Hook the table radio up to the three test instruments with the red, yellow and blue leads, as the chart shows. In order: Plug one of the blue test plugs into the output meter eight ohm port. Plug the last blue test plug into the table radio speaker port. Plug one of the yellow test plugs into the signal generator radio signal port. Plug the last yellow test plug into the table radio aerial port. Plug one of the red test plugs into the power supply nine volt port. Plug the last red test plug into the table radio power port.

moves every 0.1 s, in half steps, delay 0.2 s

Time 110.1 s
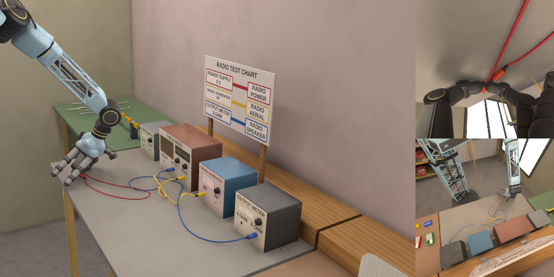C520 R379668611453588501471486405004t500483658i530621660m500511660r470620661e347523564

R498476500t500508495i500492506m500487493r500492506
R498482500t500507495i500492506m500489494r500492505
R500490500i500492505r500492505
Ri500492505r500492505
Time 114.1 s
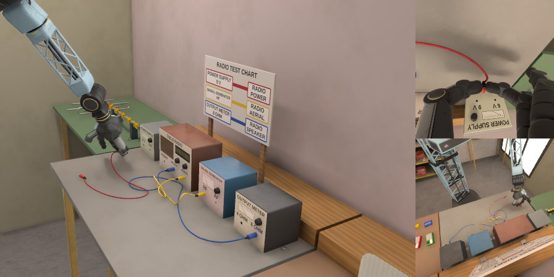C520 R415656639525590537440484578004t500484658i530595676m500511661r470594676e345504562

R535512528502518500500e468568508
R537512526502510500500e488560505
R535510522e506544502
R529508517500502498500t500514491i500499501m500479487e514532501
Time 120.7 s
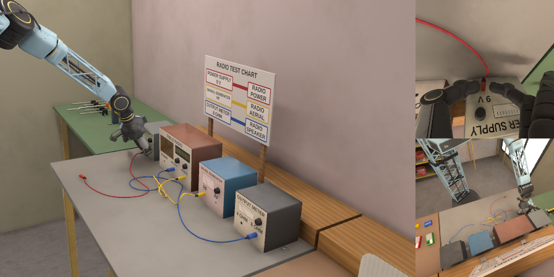C520 R436660651528589536444484581017t500479658i530622660m500519660r470625657e350527563

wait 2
R498500498
R494502496
R490504495
R486506493
R486506491
R488506493
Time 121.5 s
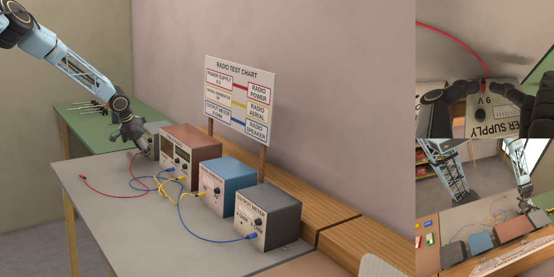C520 R434661651528589536444484581017t500479658i530622660m500519660r470625657e349526563

R492504496
hold
hold
hold
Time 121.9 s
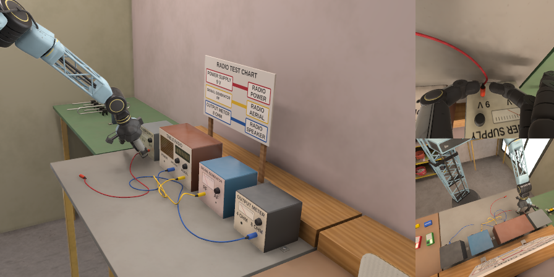C520 R432662650528589536444484581017t500479658i530622660m500519660r470625657e348526564

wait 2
R502500498t500504500i500503497m500497500
R504500498t500506500m500495500
hold
Rt500504500m500495500
Rt500504500m500495500
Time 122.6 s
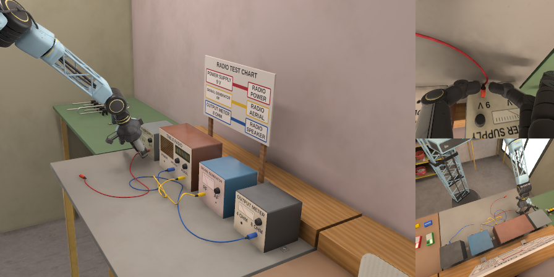C520 R433662649528589536444484581010t500482658i530621660m500516660r470625657e348526564

Rm500495500
R500498500t500504500m500495500
R500496500t500504499m500496500
R500492502t500500499m500495500
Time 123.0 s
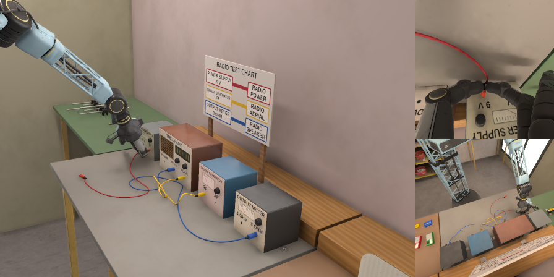C520 R433662649528589536444484581001t500486658i530621660m500510660r470625657e348526564

R502492504m500495500
R504492506m500495500
R506496506t500506497i500502498m500493495r500497503
R508498506t500512494i500499501m500486490r500494505
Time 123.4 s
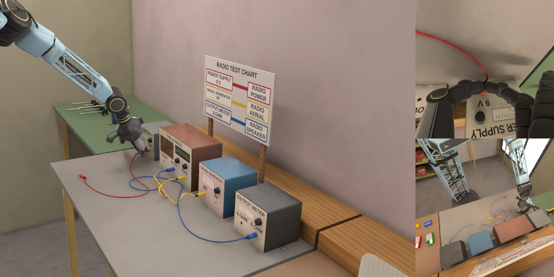C520 R433661650528589536444485581000t500486658i530621660m500506661r470625657e348525564

R510500505t500516491i500495504m500480484r500493506
R510500503i500493506r500492506
R508500504i500492506m500480486r500492506
Rt500510494i500492506m500485490r500492506
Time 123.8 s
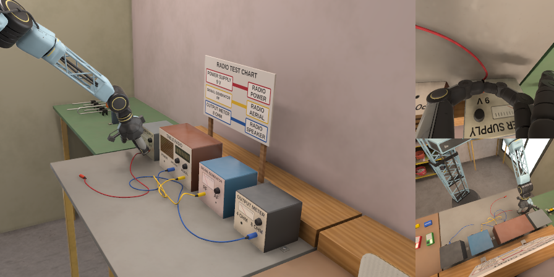C520 R434660651528589536444484581000t500488657i530619662m500505659r470620661e349527563

Rt500506497i500489507m500491494r500492505
R502500500t500501498i500490506m500497497r500492505
Rt500499499i500497502m500501499r500492505
Rt500498499i500502498r500492505
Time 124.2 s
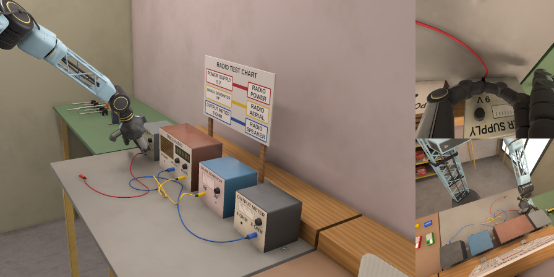C520 R435660652528589536444484581000t500489657i530606672m500506660r470610668e350527563

Ri500507496r500494504
Ri500505496r500497502
R502502498500502500500t500497500i500510493m500504500r500503498
Rt500492501i500517487m500511501r500508495
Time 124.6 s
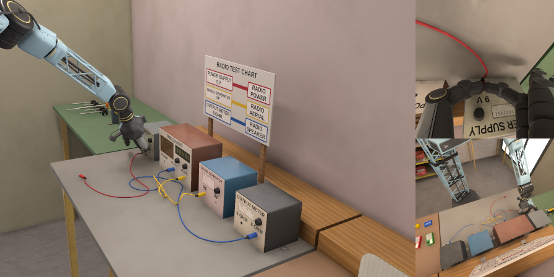C520 R435660652527589537443484581000t500486657i530604673m500508659r470607670e350527563

Rt500488502i500516488m500516501r500510493
R500498500500502500500t500490501i500512491r500510493
Rm500507500r500508494
Rt500498500i500505496m500502500r500509492
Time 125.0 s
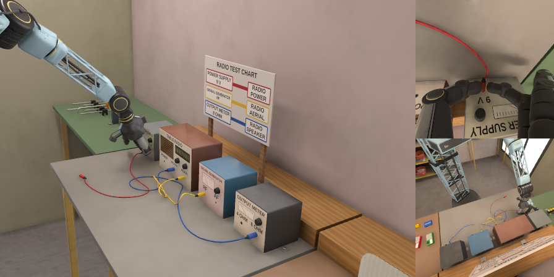C520 R436660651528589536444484581017t500479658i530617664m500519660r470615665e350527563

R500500500i500505495r500506495
Ri500504496
Ri500504496m500499500r500504496
R498498498r500502498
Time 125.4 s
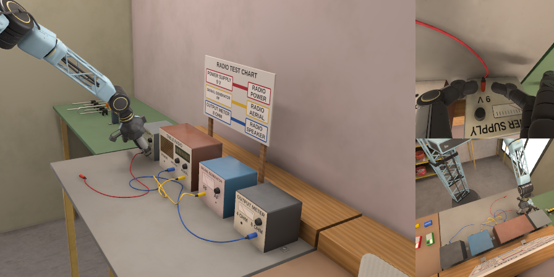C520 R435660652528589536444484581025t500475658i530621660m500523660r470622659e349527563

R496492496t500501500
R496486494r500502498
R494480492
R494478490
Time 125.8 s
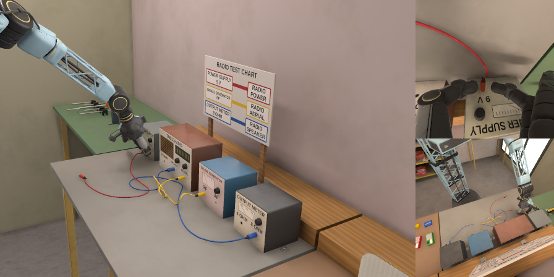C520 R435659651528589536444484581023t500475658i530621660m500522660r470623659e349525564

R494480494r500503497
R496488494i500505496
R498494498
hold
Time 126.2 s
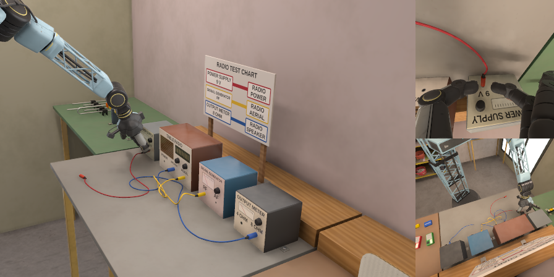C520 R434655650528589536444484581023t500476658i530621660m500522660r470623659e347521564

Ri500501499
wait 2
R498502500
R498506500
R498516500
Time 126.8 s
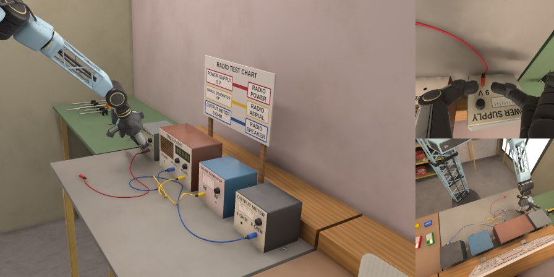C520 R434655649528589536444484581023t500476658i530625656m500522660r470622659e347520564

R498522500
R498524498
R496522500
R498518500
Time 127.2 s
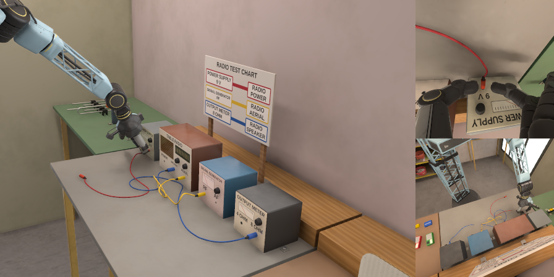C520 R433658649528589536444484582023t500476658i530625656m500522660r470622659e347523564

R498512500
R500506500
R500502498
hold
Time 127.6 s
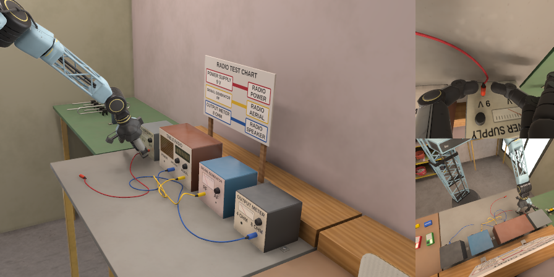C520 R433662650528589536444484581023t500476658i530625656m500522660r470622659e348526564

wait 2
Rt500503500m500497500r500502498
R500500500t500505500m500495500
hold
Rt500504500m500495500
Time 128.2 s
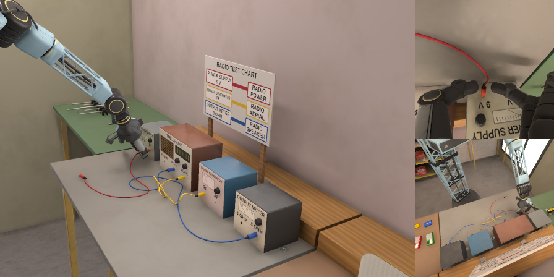C520 R433662649528589536444484581022t500476658i530625656m500522660r470622659e348526564

R500500500t500503500m500495500e506496500
Rt500503500m500495500
Rt500504500m500495500
Rt500504500m500495500
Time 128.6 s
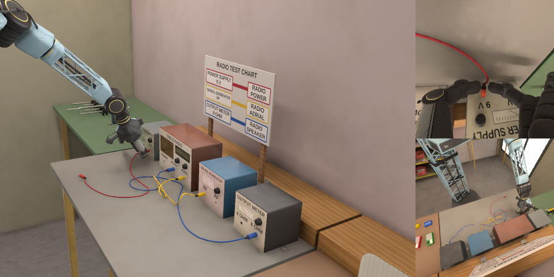C520 R432662649528589536444484581010t500481658i530625656m500515660r470621660e348525564

Rt500504500m500495500
Rt500504499m500495500
Rt500505499m500495500
Rm500495500
